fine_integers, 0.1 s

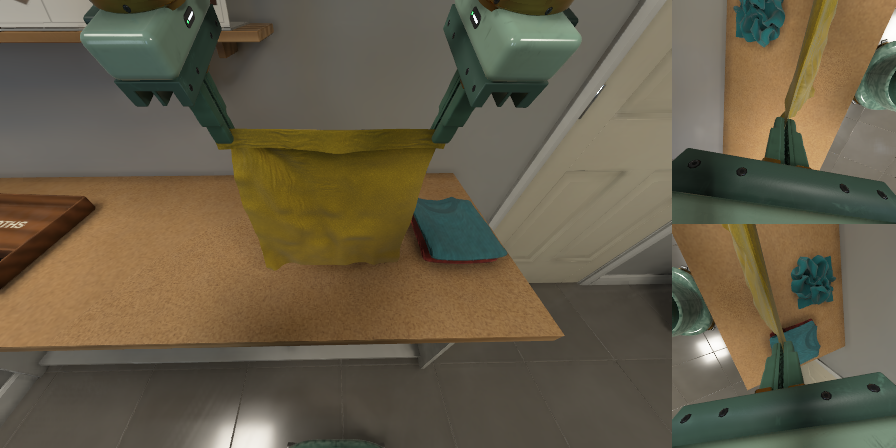R 462 -128 1154, 35 2 -94, 94 1 35, 2. L 461 136 1154, 34 0 -94, -94 -1 -34, 2. Base. Head 0 46. Camera 194 0 1267, 70 0 -72, 0 -100 0
46233,-12792,115357,20236,20464,3815,250,46077,13596,115391,-20432,20226,-3541,250,0,0,0,7,7986

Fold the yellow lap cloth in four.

46253,-12805,115321,20230,20446,3793,376,46067,13614,115393,-20416,20211,-3529,321,2,292,0,9,7981
